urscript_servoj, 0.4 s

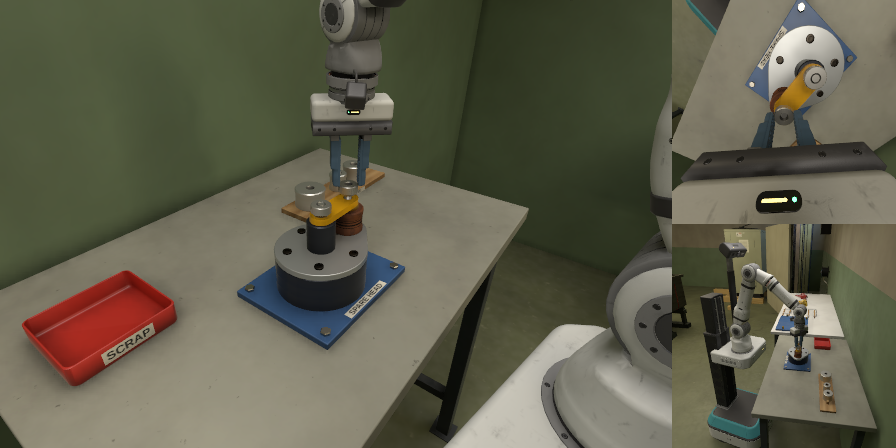R joints 0 11 118 -1 51 -144, 486 0 173, 1 -1 -100, 58 82 0, 27. Torso joints 463. Base. Camera 73 395 432, 64 -57 -52, -66 -75 2
servoj([-0.0039, 0.1888, 2.0585, -0.0094, 0.8877, -2.5165])
rq_move(192)
set_torso([0.463])
set_base([0.000, 0.000, 0.0000])

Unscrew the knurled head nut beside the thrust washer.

servoj([-0.0046, 0.2061, 2.0770, -0.0090, 0.8508, -2.5159])
rq_move(153)
set_base([0.000, 0.000, 0.0001])
